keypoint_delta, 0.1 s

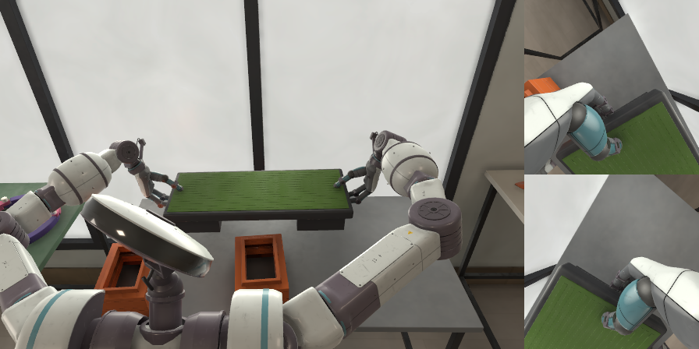R 269 863 1133, -89 46 2, 46 89 -1, 39, tips 22 30 153, 30 89 155, 5 90 155. L -363 865 1144, 89 46 -1, 46 -89 0, 40, tips 22 -29 153, 31 -88 155, 7 -89 155. Base. Camera 1065, -2 57 82, 100 4 0

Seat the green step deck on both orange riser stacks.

R465483463509515495496488496t503528492i499475493m501486496 L464483454492515502505489502t503471492i499525493m500515495 B500500500
